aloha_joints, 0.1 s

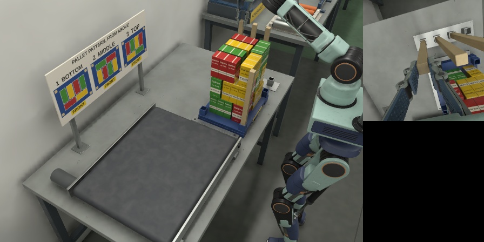R joints 10 63 -69 57 56 89 34, 534 -387 256, 0 0 -100, -99 11 0, 21. Torso joints 425. Base. Camera 174 1191 1065, 29 -66 -69, -91 -41 0
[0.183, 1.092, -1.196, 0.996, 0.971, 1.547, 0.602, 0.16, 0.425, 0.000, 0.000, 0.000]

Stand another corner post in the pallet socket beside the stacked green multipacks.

[0.183, 1.091, -1.196, 0.993, 0.970, 1.549, 0.603, 0.09, 0.425, 0.000, 0.000, 0.000]
